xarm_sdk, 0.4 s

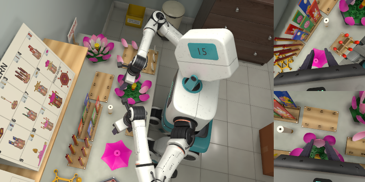R 415 -44 70, 26 2 -97, 9 -100 0, 50. L 346 260 148, 24 0 -97, -63 -76 -16, 46. Base. Camera 286 651 1265, 3 -49 -87, -96 -27 12
right.set_servo_cartesian([414.7, -43.7, 70.0, -180.0, -15.0, 5.2])
right.set_gripper_position(334)
left.set_servo_cartesian([346.1, 260.0, 147.8, -170.7, -10.7, -41.1])
left.set_gripper_position(307)
base.move(0.0, 0.0, 0.0)

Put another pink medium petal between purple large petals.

right.set_servo_cartesian([414.5, -43.7, 67.2, -180.0, -15.0, 5.7])
right.set_gripper_position(434)
left.set_servo_cartesian([346.2, 260.1, 147.7, -170.8, -10.7, -41.1])
base.move(-0.1, 0.0, 0.0)
